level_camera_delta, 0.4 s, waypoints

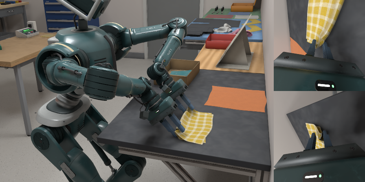R 130 554 976, 62 75 -24, -71 66 24, 24. L 194 553 1153, 62 75 -25, -71 67 24, 24. Base. Camera 1358, -1 37 93, 100 4 0

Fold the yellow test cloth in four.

R465485513505500513506 L465484513505500513506 B500500500
